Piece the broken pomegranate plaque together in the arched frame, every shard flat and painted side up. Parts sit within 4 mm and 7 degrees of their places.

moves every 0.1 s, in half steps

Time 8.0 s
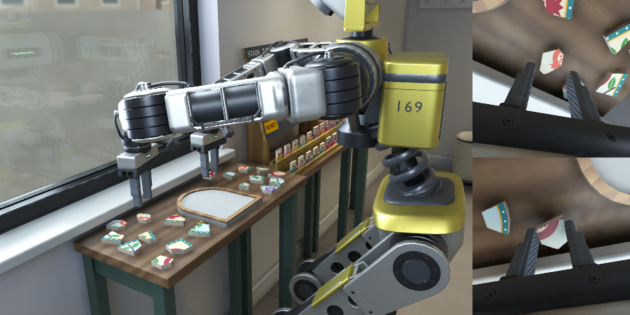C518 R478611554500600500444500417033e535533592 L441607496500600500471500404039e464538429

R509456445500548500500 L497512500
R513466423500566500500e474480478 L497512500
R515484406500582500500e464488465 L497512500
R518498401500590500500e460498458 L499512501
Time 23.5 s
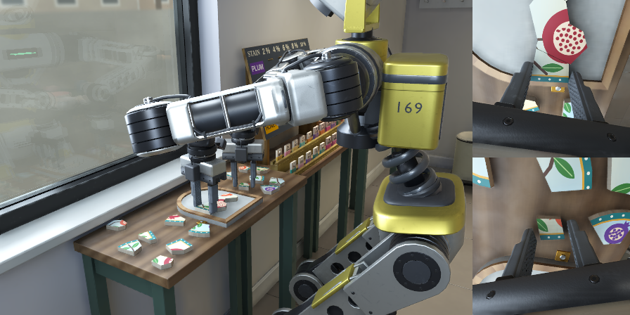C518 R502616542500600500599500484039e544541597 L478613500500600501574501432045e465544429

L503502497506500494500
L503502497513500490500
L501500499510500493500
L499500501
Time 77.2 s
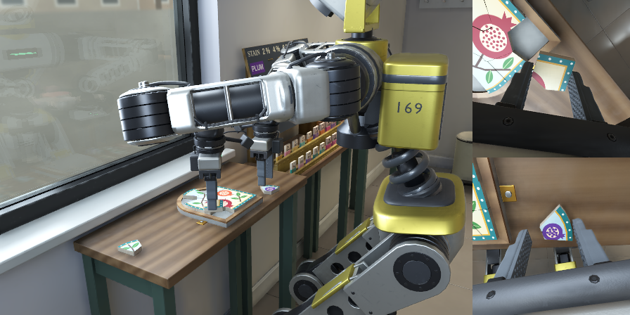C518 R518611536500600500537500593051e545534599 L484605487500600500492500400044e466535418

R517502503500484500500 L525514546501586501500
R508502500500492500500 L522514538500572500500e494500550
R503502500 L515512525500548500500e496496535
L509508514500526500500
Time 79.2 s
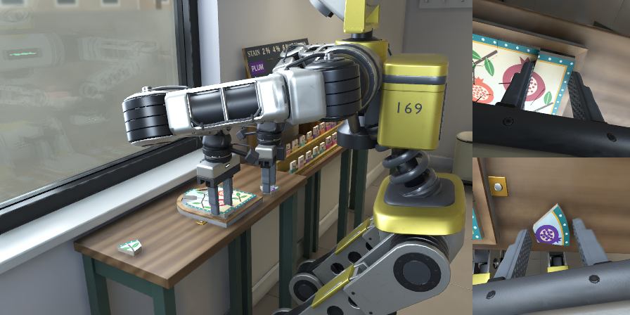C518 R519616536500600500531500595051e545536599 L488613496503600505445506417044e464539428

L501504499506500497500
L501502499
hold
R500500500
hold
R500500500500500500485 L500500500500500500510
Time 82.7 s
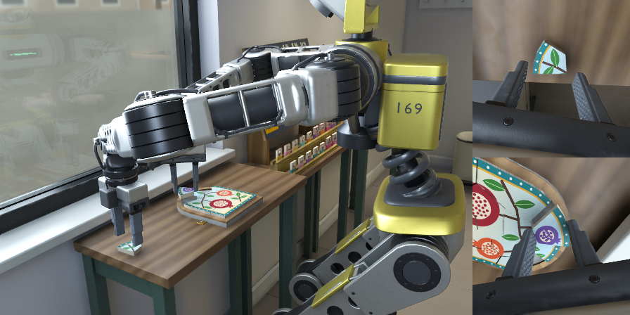C518 R464608515500600500401500489040e514534564 L440611459500600499572499431056e473536398

R499510499500498500500 L500506500
R499514499 L500508500
R500516500 L500508500
R504512501 L500508500
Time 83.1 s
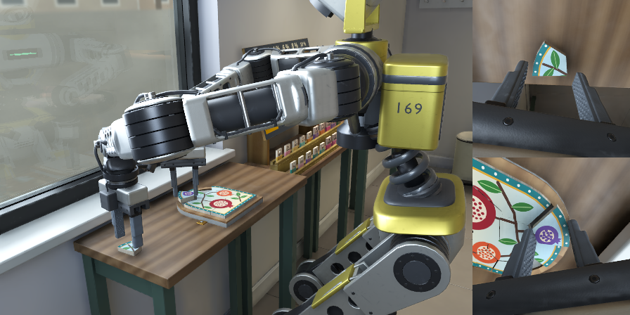C518 R464611515500600501401500489040e514536563 L440613459500600499572499431056e472536399

R510506501 L500510500
R511502503500500497500 L500510500
R509502503 L500508500
R504502501500500494500 L500508500
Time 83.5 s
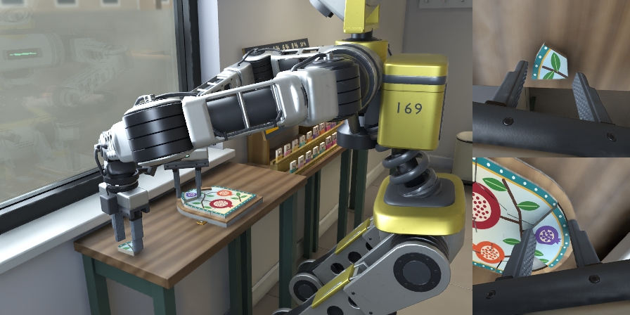C518 R466612515502600500401502489040e515536564 L440615459500600499572499431056e472537399

R501504499501500493500 L500510500
R499506499501500493500 L500510500501498501500
R497506500501500493500 L500506500
R499504499500500494500 L501502499500500500500
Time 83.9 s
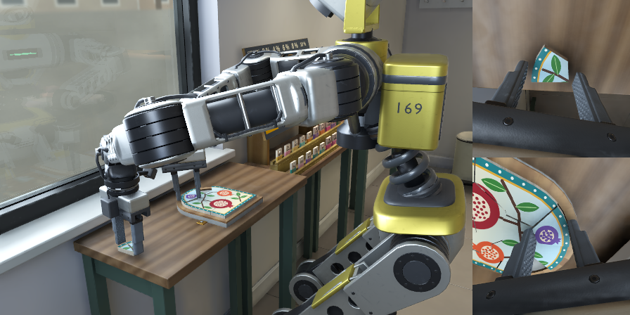C518 R466613515507600501401507489040e514538561 L440616459500600500573500432056e472538399

hold
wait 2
L500502500
R499500501500500500510 L500502500500500500485
R500500500500500500505
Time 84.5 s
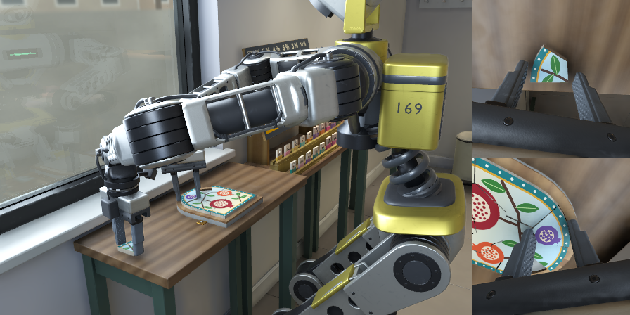C518 R466613515508600501401508489042e513538561 L440617459500600500573500431054e472538399

hold
hold
R499498501 L500498503
R499490501 L500488503500500500495
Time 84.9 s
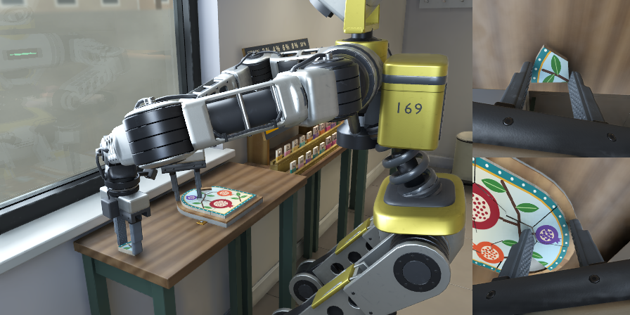C518 R466613515508600501401508489045e513538561 L441616460500600500573500431045e472538399

R501482501 L501476501
R509482508 L504466510500502500500
R517482520500500503540 L509458522500504500500
R533478540500500503540 L521456548500506500500
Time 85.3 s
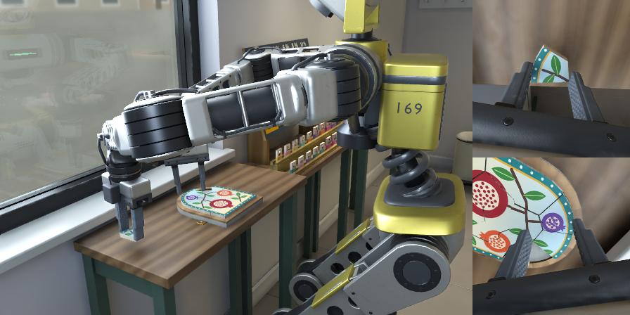C518 R469608518507600501401507488066e515535565 L442609463500600500571500430045e472536399

R551472560499500504539 L535458573500510500500
R564470578500500506500 L544474595500514500500e473492566
R574470588500500506500 L550490607500518500500e472496581
R579470591497500506500 L550498609500518500500e475498592
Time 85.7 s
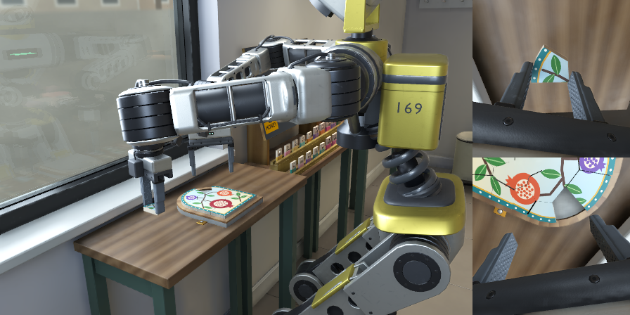C518 R483602536502600501401502488090e527529584 L452604484500600499563500422045e467534413

R579472591497500506500 L550500612501516499500
R579474591500500503500e603474575 L553500612501516499500
R579476593 L551500611500518500500
R579478593 L551502611501518501500
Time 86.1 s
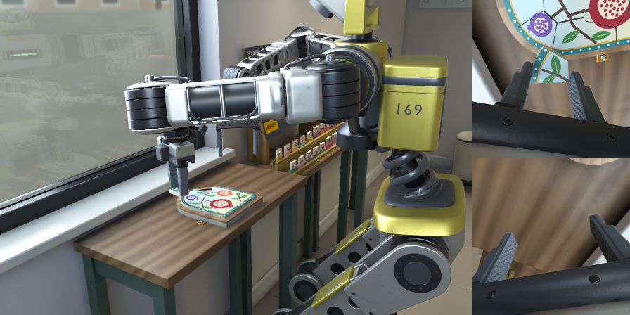C518 R501596556499600500401499489090e550524602 L463604509500600499552499415045e464536435

R579480593 L550508609501516501500e515508609
R571482582 L544512598500514500500e522506601
R559484568 L538514581501512499500e523510580
R542490546 L526516556503508500500
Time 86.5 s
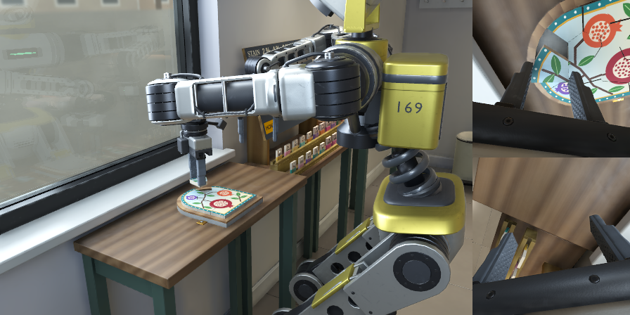C518 R515592572499600500401499489090e574524609 L472607529501600500543499410045e468538457

R524494526 L513510532501506501500
R510496513 L506504514
hold
hold
hold
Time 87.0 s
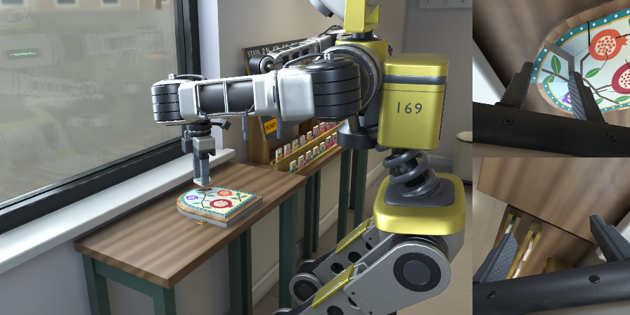C518 R517592575500600500401500488090e579524609 L474608532500600500542500409045e470539461

L499508499
L499516499500502500500
L499516499
L500512500
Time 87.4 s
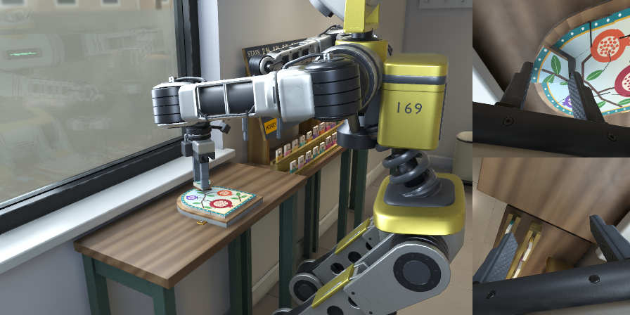C518 R517592575500600500401500489090e579524609 L473610532500600500541500409045e470541461

L503508491
L507506484499500499500
L505502486497500497500
L501502490494500497500
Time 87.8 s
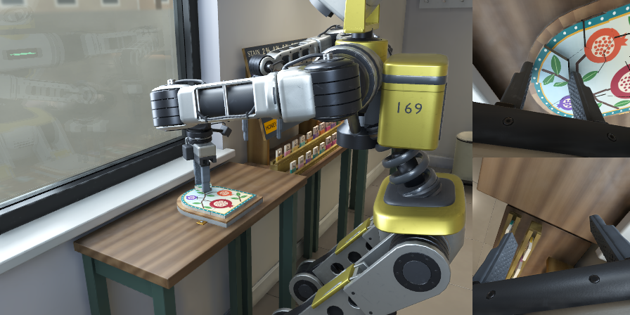C518 R517592575500600500401500489090e579524609 L474612529501600499541499409045e469541459

L501502496493500496500
L501506499493500496500
L500506500491500497500
L499504501493500499500
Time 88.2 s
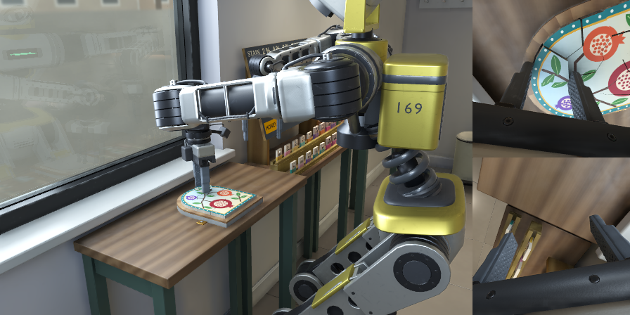C518 R517592575500600500401500489090e579524609 L474613529503600493541492409045e470542462

L500502503
hold
hold
hold
L500500500499500499510
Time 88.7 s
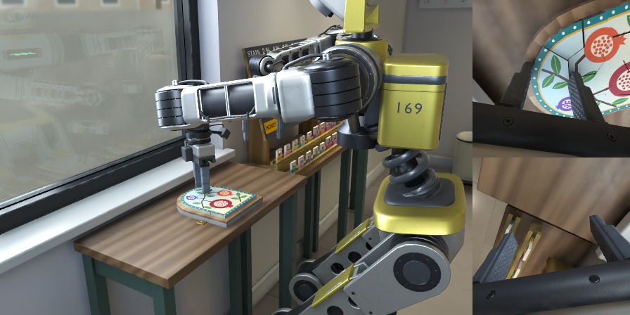C518 R517592575500600500401500489090e579524609 L474613529504600492541491409045e471542463

L500500500499500499504
hold
hold
hold
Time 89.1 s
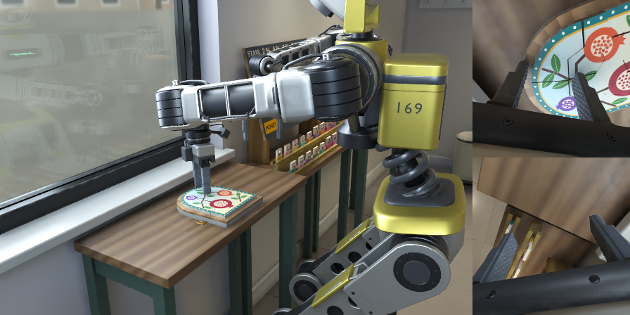C518 R517592575500600500401500489090e579524609 L474613529504600491541490409054e471542463

hold
hold
hold
L500494500
L499486499
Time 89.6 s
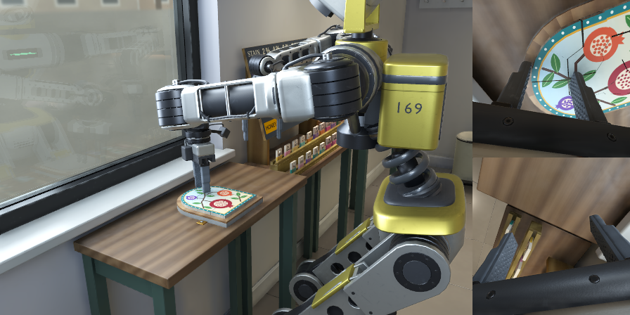C518 R517592575500600500401500489090e579524609 L474612529504600491541490409049e471542463

L497482494501500501500
L494482486
L487480465503500500540
L479474438504500501540e473478430
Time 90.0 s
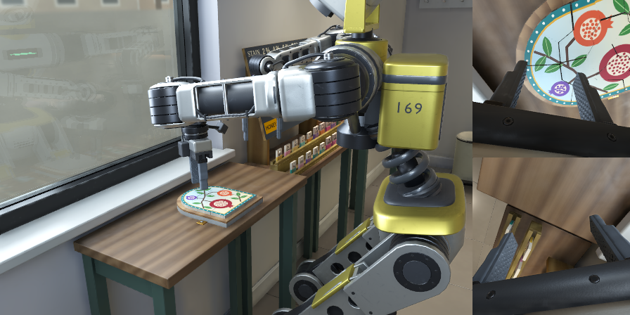C518 R517592575500600500401500489090e579524609 L472608523503600493541492409073e469540458

L472470414506500503532e470470404
L466470397506500503500
L463470386506500503500
L461470385509500503500
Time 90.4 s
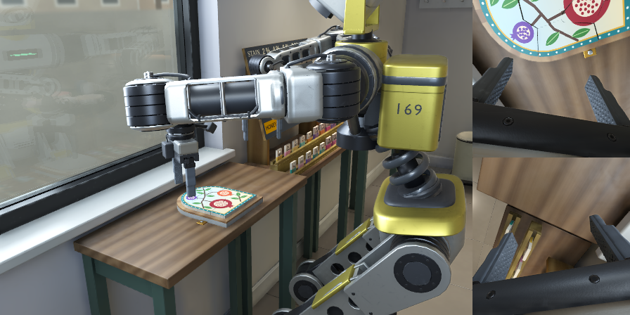C518 R517592575500600500401500489090e579525609 L465601500501600498541498409090e464534434

L461474385
L461476385e521478386
L463476383
L464478385
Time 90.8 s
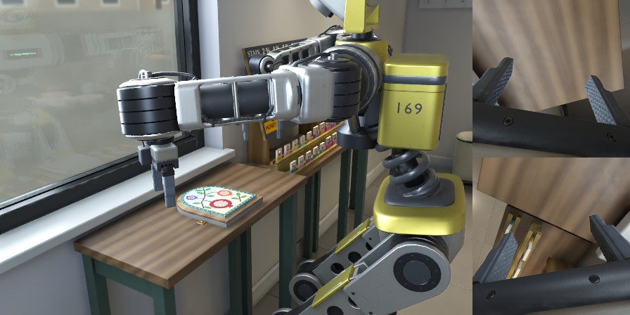C518 R517592575500600500401500489090e579524609 L457596478500600500541500409090e468530407

L466480392
L469482403
L476486427
L485492455
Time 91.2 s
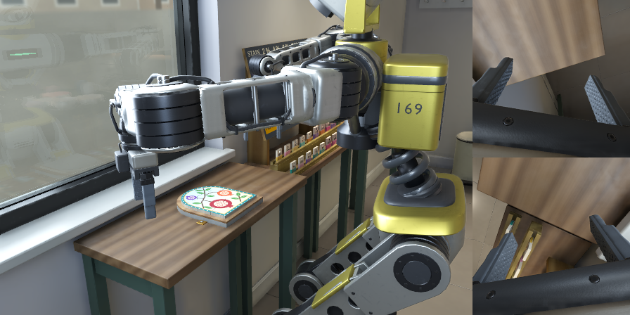C518 R517592575500600500401500489090e579524609 L451592456501600500541500409090e477530390

L491496478
hold
hold
hold
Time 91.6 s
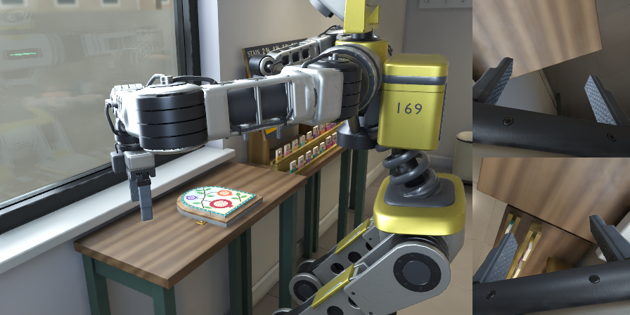C518 R517592575500600500401500489090e579524609 L450592454501600500541500409090e479529389

hold
hold
hold
hold
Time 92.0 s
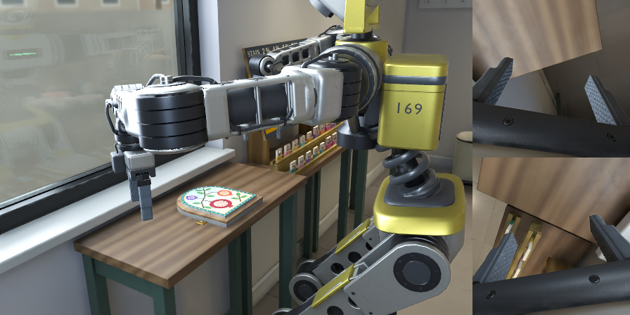C518 R517592575500600500401500489090e579524609 L450592454501600500541499409090e478529389

hold
hold
hold
hold
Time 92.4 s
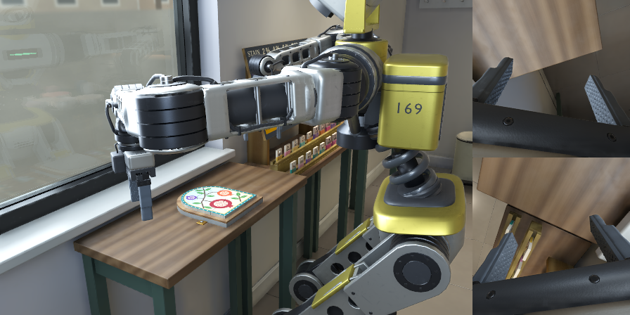C518 R517592575500600500401500489090e579524609 L450592454501600500541499409090e478529389

done
